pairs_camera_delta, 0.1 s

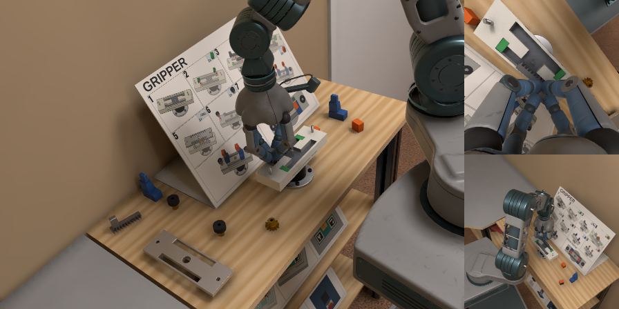R 79 -9 976, 17 76 62, -62 57 -53, 9, tips 0 -14 157, 12 0 157, 0 14 158, -12 0 157. Base. Camera 722, -14 -76 -64

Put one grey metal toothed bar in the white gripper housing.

position x=+1 y=+1 z=+1 grip=-9 thumb thumb_x=+0 thumb_y=+10 thumb_z=-5 index index_x=-15 index_y=+0 index_z=-8 middle middle_x=+0 middle_y=-16 middle_z=-9 ring ring_x=+14 ring_y=+0 ring_z=-8 | base forward=+0 left=+0 turn_left=+0.0
